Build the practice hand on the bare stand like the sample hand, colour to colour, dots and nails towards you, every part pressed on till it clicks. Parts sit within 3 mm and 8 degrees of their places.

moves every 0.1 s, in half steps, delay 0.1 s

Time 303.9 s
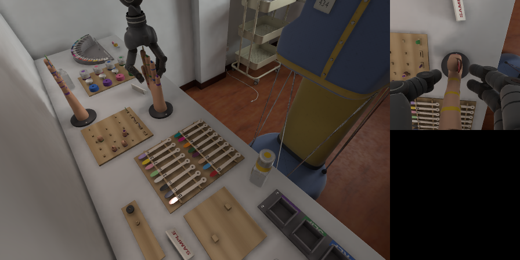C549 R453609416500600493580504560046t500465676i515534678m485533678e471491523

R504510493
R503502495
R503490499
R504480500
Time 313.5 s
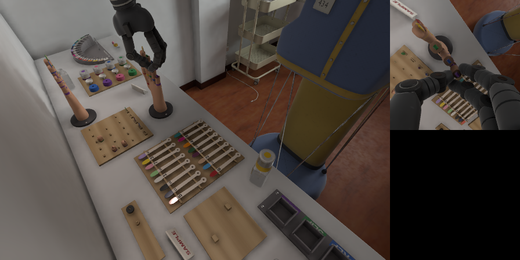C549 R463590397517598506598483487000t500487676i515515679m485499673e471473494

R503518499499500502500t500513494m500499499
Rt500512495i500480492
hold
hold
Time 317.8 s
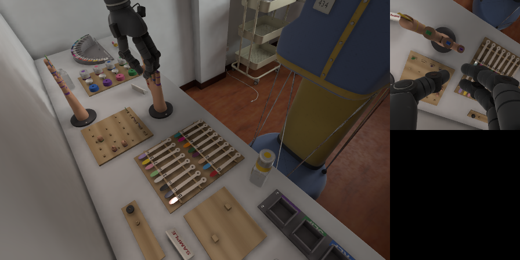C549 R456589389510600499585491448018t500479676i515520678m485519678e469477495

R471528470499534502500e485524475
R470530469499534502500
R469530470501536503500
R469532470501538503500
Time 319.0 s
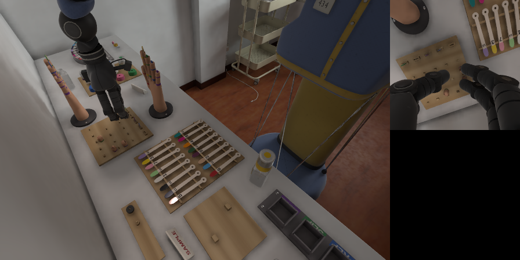C549 R434613369504600496520495402018t500479676i515520678m485519678e460494474

R471540470499536502500
R473538471501536503500
R475540472501536503500
R474542473501534503500
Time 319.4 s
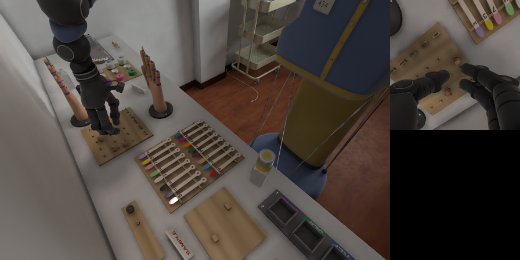C549 R427623362502600495492496400018t500479676i515520678m485519678e458502466

R476540477502534501500
R482536480502534501500
R487532483501532503500e495532476
R493524489501528503500e497524482
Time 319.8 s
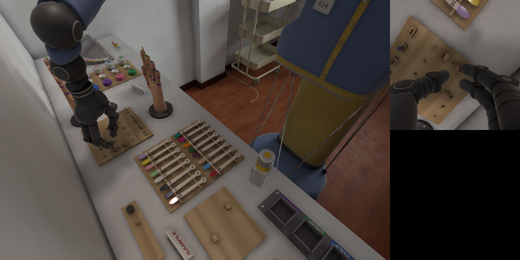C549 R422632357501600496466497406018t500479676i515520678m485519678e456510458

R499512495499516502500
hold
hold
R503496499500500500500
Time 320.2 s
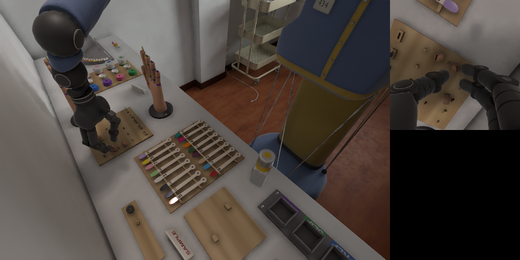C549 R421635356500600496457496410018t500479676i515520678m485519678e456513457

hold
R503498499
R503504499
R500514500
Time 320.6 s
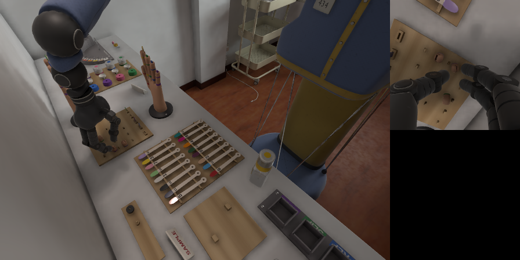C549 R421635356500600496457497410018t500479676i515520678m485519678e456513456

R500520500
R503522499
R504518500
R504510500
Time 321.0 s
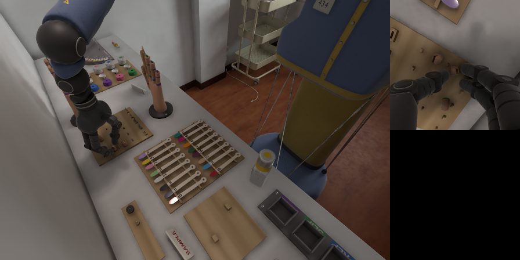C549 R421640356500600496457497410018t500479676i515520678m485519678e455516456

hold
hold
Rt500504500i500496500m500496500
Ri500495500
Rt500505500i500495500m500495500
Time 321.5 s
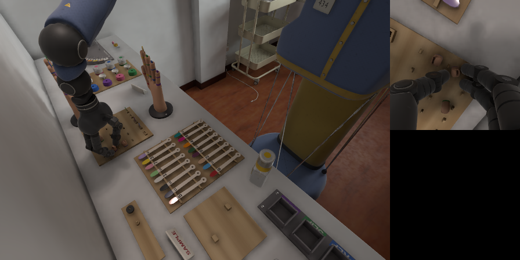C549 R421641356500600496457497410016t500480676i515519678m485518678e455517456

Rt500505500i500495500m500495500
Rt500499500i500499500m500495500
Ri500500499m500495500
Rm500495500
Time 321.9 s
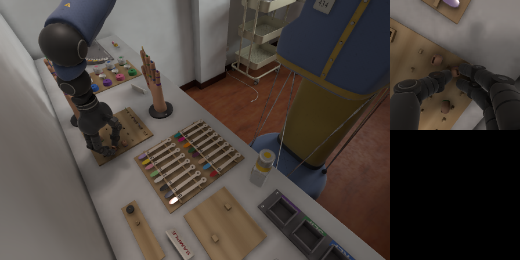C549 R421641356500600496457497410008t500484677i515515679m485512678e455517456

Rt500506498i500494498m500497499
Rt500520492i500484494m500488494
Rt500530484i500476489m500480489
Rt500530482i500472486m500480488
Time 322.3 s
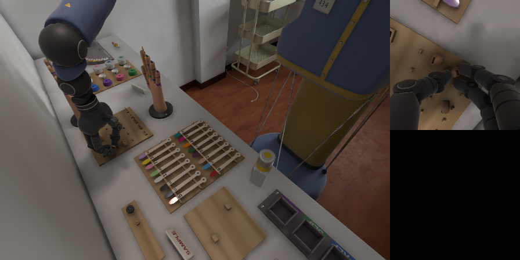C549 R421641356500600496457497410001t500486676i515514678m485506676e455517456

Rt500527485i500469485m500485492
hold
R503486499t500525486i500468484
R503472499500498500500
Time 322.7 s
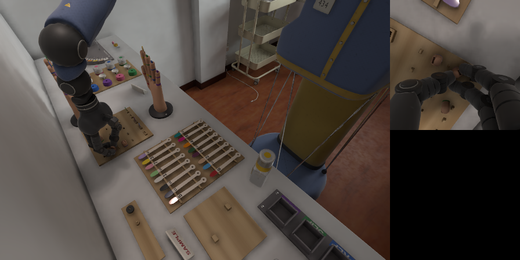C549 R421641356500600496457497410000t500490674i515516678m485499673e455517456

R503456502500490500500e504476500
R507444504500480500500e507464504
R513432510500472500500e507458511
R518428513500468500500e508458518
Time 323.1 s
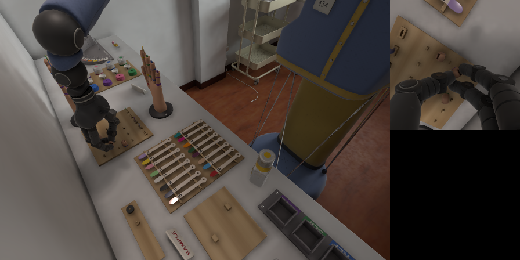C549 R421633356500600496464496407000t500490674i515516678m485499673e456511457

R520432517498466499500e509458521
R523438520499464497500
R526446522499464497500
R529448522499464497500
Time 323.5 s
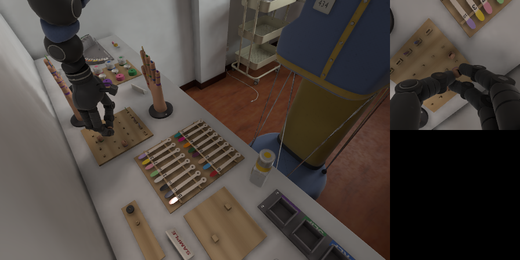C549 R425618360502600495489495401000t500490674i515516678m485498673e458501463

R528452523501466498500i500467483
R528454523501464498500
R530458524499464497500
R530460524499464497500e511470525
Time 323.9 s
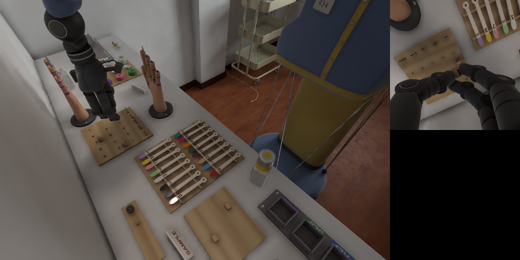C549 R431608365504600495517495402000t500490674i515516678m485498673e460493470

R532462525499464497500
R532464525501464498500t500524487
R531466527501464498500
R532466525499464497500
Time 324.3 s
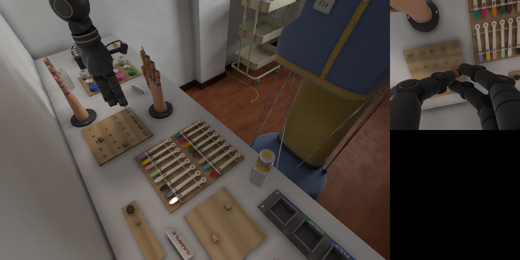C549 R437601371506600496543494410000t500490674i515516678m485498673e463487476

R532470525499464497500
R533472526501464498500e512476516
R533472526501464498500i500466482e513474514
R533474524501464498500e512478516
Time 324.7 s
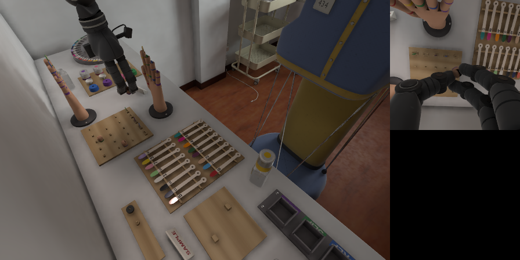C549 R443595377508600498566493425000t500489674i515515678m485498673e465481481

R532476525502464497500e511482513
R532478525502464497500e511482513
R532480525501466498500e509484512
R530480524501466498500e509484512
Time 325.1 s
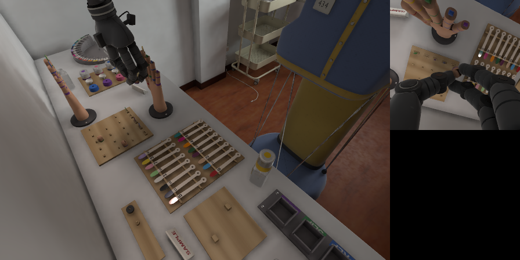C549 R450590383510599501583492446000t500489674i515515678m485498673e468476485

R530482524502464497500e510484510
R530484524502464497500e508486509
R531486523501464498500e508486509
R529490522501464498500e508488507
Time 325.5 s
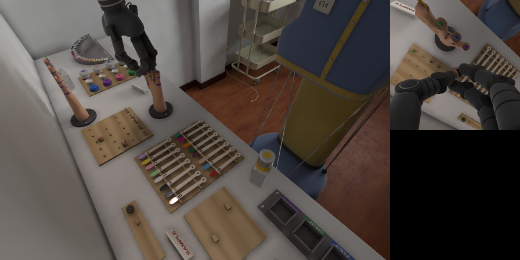C549 R456586389511599504595491470000t500489674i515515678m485498673e471472488

R527494521501466498500e507490504
R524494519501466498500
R525500517501464498500
R521504515503464499500t500524488i500465481
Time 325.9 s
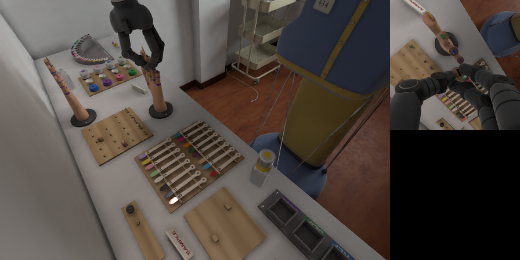C549 R461585393510599507599490496000t500489674i515515678m485498673e473468491

R516510512503468499500
R512514507501474498500
R508508502501484498500
hold
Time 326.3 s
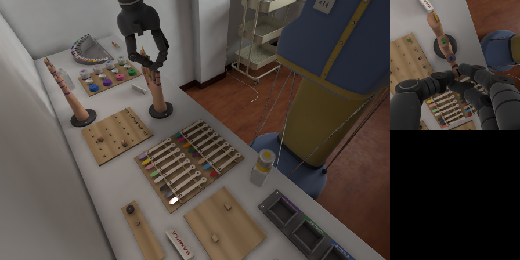C549 R465588396509599511597489520000t500489675i515515678m485498673e473468490

hold
R503498499
hold
hold
R504498498506506506500
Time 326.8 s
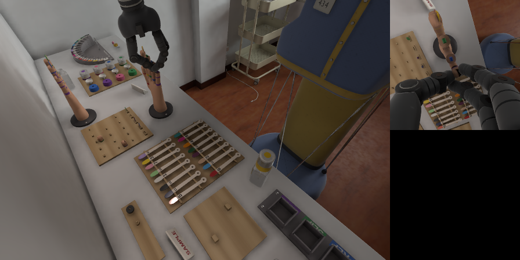C549 R465588396509599511597489523000t500489675i515515678m485498673e473468489

R506500497512512511500e504486461
R507502495509510508500
R505504496505502503500
R502508501502494501500
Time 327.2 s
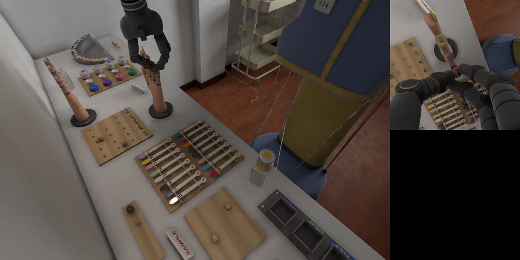C549 R465589396505599516598492516000t500489675i515515678m485498673e474465484

R503510502501490503500i500465480
R502510501499506502500
R500510500500520500500
R501514503501504498500
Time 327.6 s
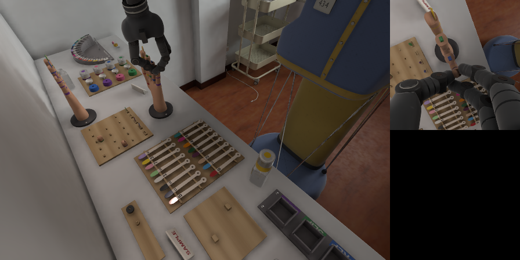C549 R465591396504599517599493515000t500489675i515514678m485498673e473466483

R503516502500482500500
R504514500500488500500e498504496
R503510502500506500500e495508501
R501510503496508495500e491518520
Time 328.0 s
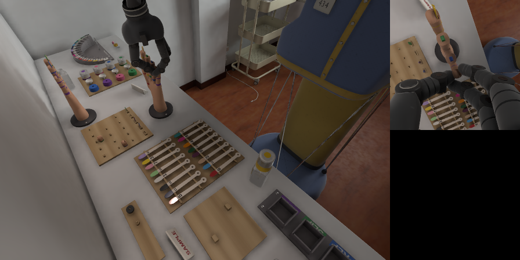C549 R465592396504598517598493519000t500489675i515514677m485498673e473466482

R498508503490504490500
R498508503488500489500
R498506503488500489500
hold
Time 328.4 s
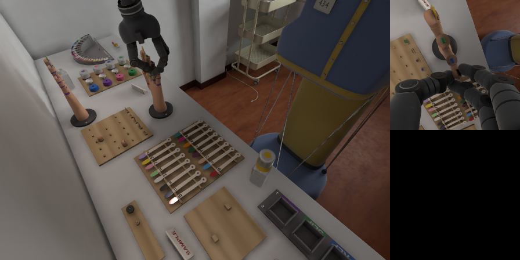C549 R464592396511599511598487517000t500489675i515514677m485498673e472469488

hold
hold
R504500500
R503492502
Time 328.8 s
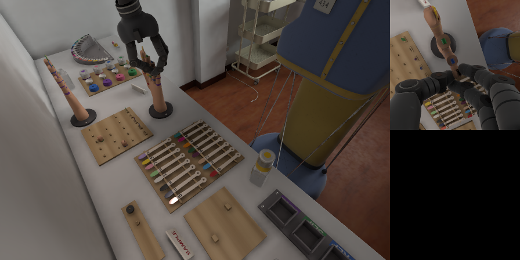C549 R464592396513599509597485517000t500489675i515514677m485498673e471471490

R503486499
R503484499
R504486498
hold
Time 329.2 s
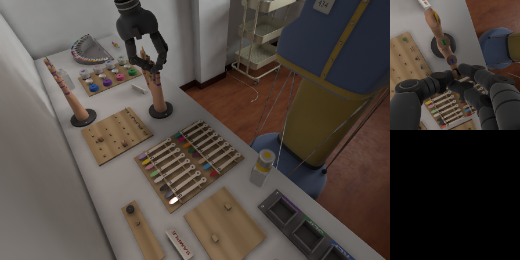C549 R464590397513599509598486517000t500488675i515514678m485497673e472470491

hold
hold
R503486499
R503472499
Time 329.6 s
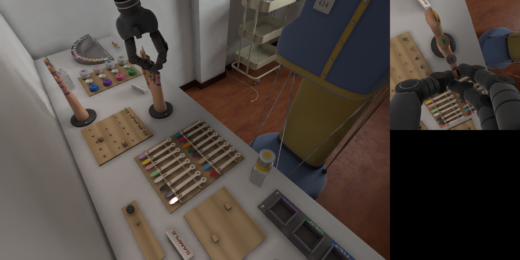C549 R464589396513599509597485517000t500488675i515514678m485497673e472470491

R505458496500498500500e512478500
R507450492502494501500
R511452485504484505500
R515464479507474508500
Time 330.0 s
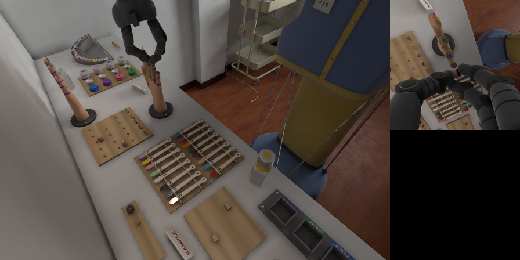C549 R465580395512599510597486520000t500488675i515514678m485497673e475465491

R519484476507468508500
R519508476507468508500
R519532476507468508500e501494443
R519550476506470510500e496502442
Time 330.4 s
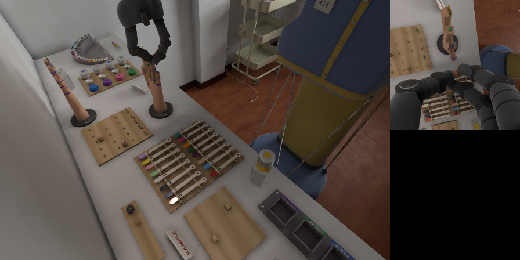C549 R468579390503599516590491542000t500488675i515514678m485497673e478459481

R519570476506470510500e486516444
R517582480504470509500e481530445
R514596483502472508500i500465480e476540447
R512598486499478509500e473548452
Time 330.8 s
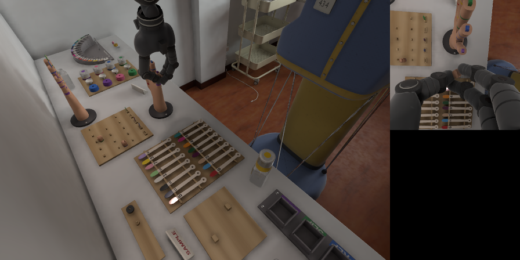C549 R471596386492598520579494561000t500488675i515514678m485497673e476461467

R511598488500482507500e471552455
R511600493499484506500e473558454
R508600493499488506500
R506596494500490504500
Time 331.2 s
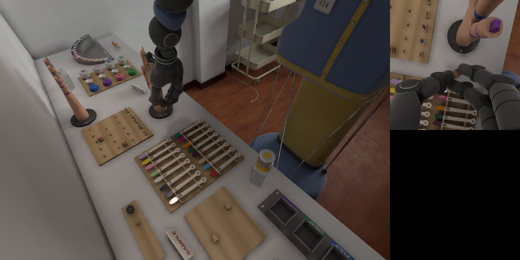C549 R472619384484597519570498571000t500488675i515514678m485497673e471471455

R505592499501492503500e460592481
R504578498499494502500e461590496
R502560501499496502500e474564497
R503536499
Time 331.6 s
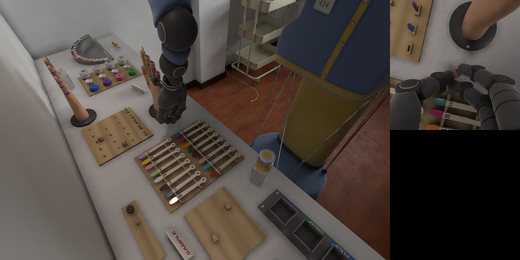C549 R472638383482597518566498575000t500488675i515514678m485497673e464488450

R505522499
R505512499
R503508499
R502504501
